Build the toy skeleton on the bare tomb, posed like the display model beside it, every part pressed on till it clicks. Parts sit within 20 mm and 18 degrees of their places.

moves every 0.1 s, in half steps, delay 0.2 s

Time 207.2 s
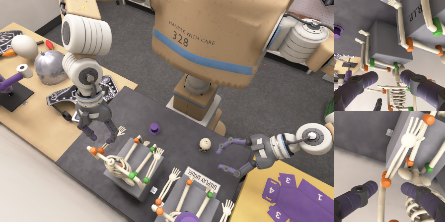C559 R452634307494595470598500480029t500477646i500522646e443562380 L541644295423564499502500400028t500522646i500478646e647593314

R481522469491498501500
R488512484
hold
hold
R500496506498500499500
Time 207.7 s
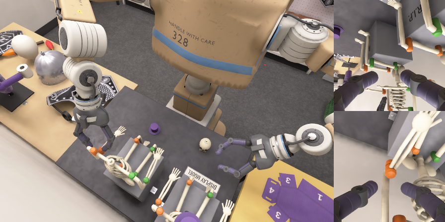C559 R449636302493592461598500483029t500477646i500522646e438563381 L541644294423564499502500400028t500522646i500478646e647593314

hold
hold
R499500502t500504500i500496500
R501502503
Ri500496500
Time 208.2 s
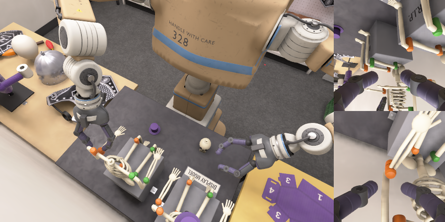C559 R449636302493591460598500483029t500477646i500522646e438563382 L541644294423564498502500400028t500522646i500478646e647593314

R501500504t500504500i500496500
R499502504t500504500i500496500
R499502502i500496500
R499502502t500504500i500496500
R501502504t500504500i500496500
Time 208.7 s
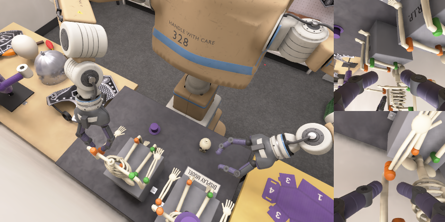C559 R449637302493591460598500483016t500484646i500516646e438564382 L541644295423564498502500400028t500522646i500478646e647593314

R501502504t500504500i500496500
Rt500504500i500496500
R499502502t500504500i500496500
R499502502t500504500i500496500
R501506504t500504500i500496500
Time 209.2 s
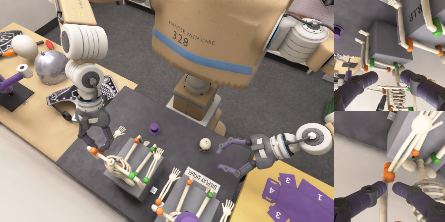C559 R449638302493591460598500483005t500489646i500511646e438564381 L541644294423564498502500400028t500522646i500478646e647593314

R501510504t500504500i500496500
R499514504t500499500i500499500
R499516504t500512494i500481490
R501520504t500525484i500463474
R500524506t500536473i500451455
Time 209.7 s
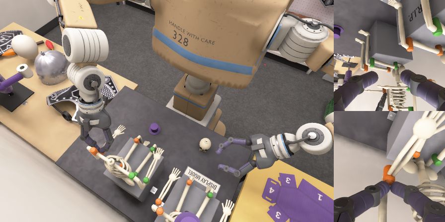C559 R449640302493591459598500482000t500492646i500508647e437566381 L541644295423564498502500400028t500522646i500478646e647593314

hold
hold
R501532504
R501536504
R501538504
R499538504504498499500
